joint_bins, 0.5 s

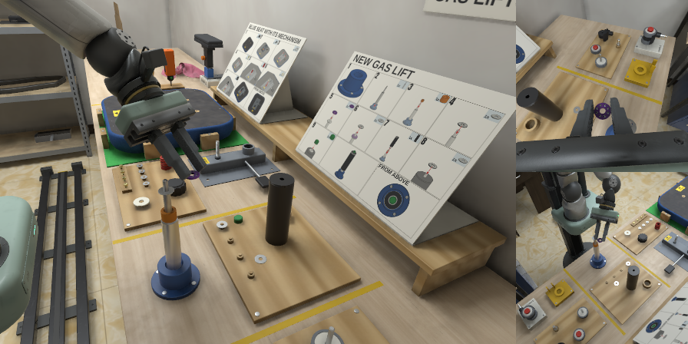R joints 4 -3 8 135 -67 47 -66, 427 -128 999, 35 -66 -67, -89 -46 0, 23. Torso joints 431. Camera 314 -577 1257, 40 77 -50, 90 -44 4

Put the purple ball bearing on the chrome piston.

127 105 128 147 135 129 122 1 128
